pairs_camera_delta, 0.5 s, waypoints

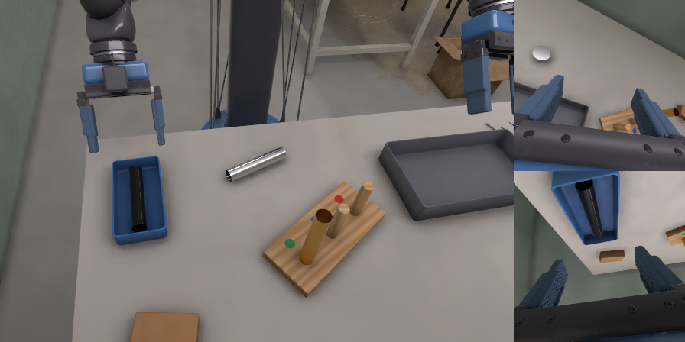R -210 -48 606, 10 98 17, 97 -13 22, 94. L 352 -95 535, 7 100 2, -89 7 -44, 94. Camera 579, 9 -64 -77

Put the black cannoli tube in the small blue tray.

done
